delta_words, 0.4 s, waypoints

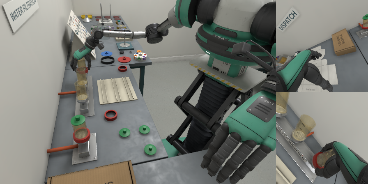R -303 497 869, -6 100 6, -86 -2 -51, 53, tips 14 12 124, 21 81 126, 4 81 126, -12 75 122, -27 77 109. L 190 298 208, 0 100 -1, 82 1 57, 96, tips 15 12 123, 21 -106 124, 4 -106 125, -13 -107 122, -28 -104 102. Camera 585, 2 60 80, 100 -3 0

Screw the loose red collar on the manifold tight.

R left 3 near 1 cw 52 close 15t504515498i500491499m500495499r500500500l500500500 L near 1
